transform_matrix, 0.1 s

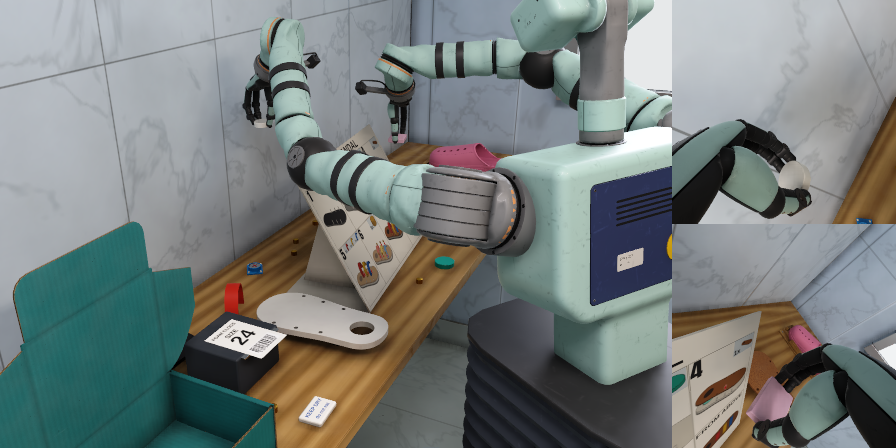R 649 -26 268, 0 0 -100, 75 -66 0, 41, tips 13 11 105, 20 65 105, 6 64 105. L 694 281 335, 0 0 -100, -96 -29 0, 28, tips 13 -18 105, 20 -58 106, 5 -59 106. Base. Camera -614 774 695, 82 -41 -40, -46 -89 -2
right matrix: 0.664 0.748 -0.001 0.649 0.748 -0.664 0.002 -0.026 0.000 -0.002 -1.000 0.268; gripper: 0.041; thumb: 0.013 0.011 0.105; index: 0.020 0.065 0.105; middle: 0.006 0.064 0.105
left matrix: 0.286 -0.958 0.001 0.694 -0.958 -0.286 -0.002 0.281 0.002 0.000 -1.000 0.335; gripper: 0.028; thumb: 0.013 -0.018 0.105; index: 0.020 -0.058 0.106; middle: 0.005 -0.059 0.106
base: 0.000 0.000 0.000

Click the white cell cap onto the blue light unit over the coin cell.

right matrix: 0.664 0.748 -0.001 0.649 0.748 -0.664 0.003 -0.027 0.001 -0.003 -1.000 0.268; gripper: 0.027; thumb: 0.013 0.022 0.104; index: 0.019 0.061 0.105; middle: 0.005 0.058 0.104
left matrix: 0.286 -0.958 0.001 0.694 -0.958 -0.286 -0.001 0.280 0.001 -0.001 -1.000 0.335; gripper: 0.013; thumb: 0.013 -0.025 0.103; index: 0.020 -0.055 0.105; middle: 0.005 -0.055 0.105
base: -0.011 0.029 -0.023
